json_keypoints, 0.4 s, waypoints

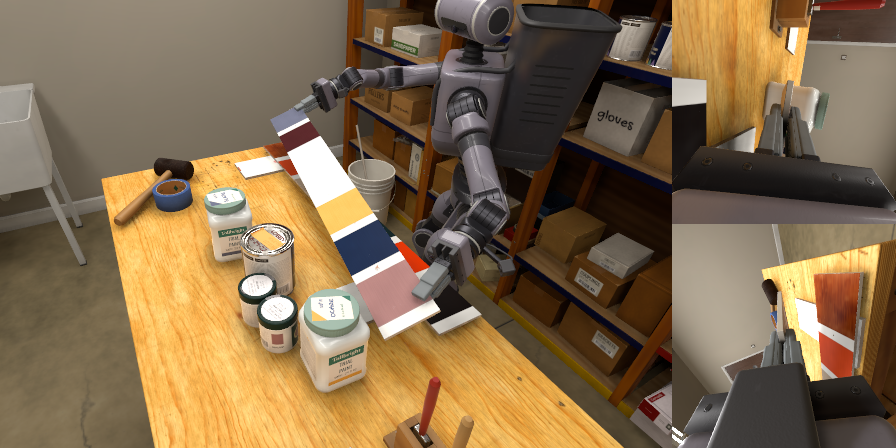R 573 209 1091, 67 64 -38, -28 -25 -93, 7. L 81 912 1050, 44 82 -37, 30 25 92, 11. Camera 88 1484 1588, 22 -79 -57, -96 -28 2
{"right": {"points": [492.6, 132.9, 1136.2, 577.2, 212.6, 1103.4, 569.6, 206.0, 1078.7]}, "left": {"points": [28.1, 813.6, 1094.7, 86.0, 915.5, 1064.6, 76.6, 907.7, 1036.1]}}

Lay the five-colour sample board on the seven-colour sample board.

{"right": {"points": [502.7, 105.1, 1081.5, 581.1, 196.0, 1072.0, 578.4, 194.0, 1052.0]}, "left": {"points": [-24.4, 738.7, 1073.9, 25.6, 847.9, 1065.4, 22.8, 845.7, 1045.2]}}
